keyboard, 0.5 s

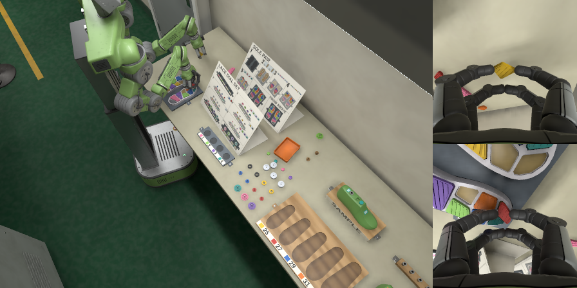R -258 1556 1247, 17 98 -9, 47 0 88, 15, tips 18 -17 132, 18 15 130, -18 6 131, -18 -6 131. L -211 1526 1473, 19 98 5, -24 0 97, 29, tips 18 22 131, 18 -24 131, -18 -6 130, -18 6 130. Base. Camera 1593, -7 88 48, 100 8 0

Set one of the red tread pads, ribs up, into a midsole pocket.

R> f3 x15 index 0 1 2 L> x15
